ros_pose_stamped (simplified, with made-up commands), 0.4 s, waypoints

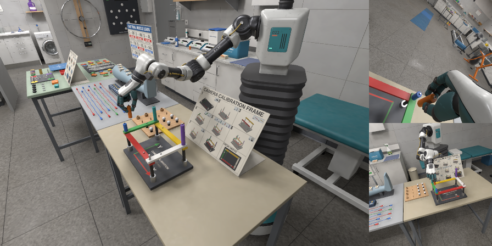R 521 -584 1046, 3 -3 -100, 75 -66 4, 9, tips 16 36 124, 23 62 124, 4 59 121, -10 40 66, -21 39 60. Base. Camera 1176 9 1466, -77 -37 -52, -41 91 -4
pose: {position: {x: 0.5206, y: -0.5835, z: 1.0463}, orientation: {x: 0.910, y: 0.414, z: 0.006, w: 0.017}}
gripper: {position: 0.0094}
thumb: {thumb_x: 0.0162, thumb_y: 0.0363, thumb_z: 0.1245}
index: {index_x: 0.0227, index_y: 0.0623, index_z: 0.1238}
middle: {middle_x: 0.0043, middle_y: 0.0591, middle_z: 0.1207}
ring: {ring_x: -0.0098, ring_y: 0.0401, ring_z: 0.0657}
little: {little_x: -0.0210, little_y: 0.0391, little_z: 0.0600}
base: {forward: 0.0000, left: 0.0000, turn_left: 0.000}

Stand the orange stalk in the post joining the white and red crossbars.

pose: {position: {x: 0.6275, y: -0.4713, z: 1.0470}, orientation: {x: 0.803, y: 0.595, z: 0.010, w: 0.014}}
gripper: {position: 0.0000}
thumb: {thumb_x: 0.0161, thumb_y: 0.0508, thumb_z: 0.1192}
index: {index_x: 0.0219, index_y: 0.0554, index_z: 0.1210}
middle: {middle_x: 0.0040, middle_y: 0.0525, middle_z: 0.1172}
ring: {ring_x: -0.0099, ring_y: 0.0401, ring_z: 0.0655}
little: {little_x: -0.0209, little_y: 0.0391, little_z: 0.0600}
base: {forward: 0.0000, left: 0.0001, turn_left: 0.000}
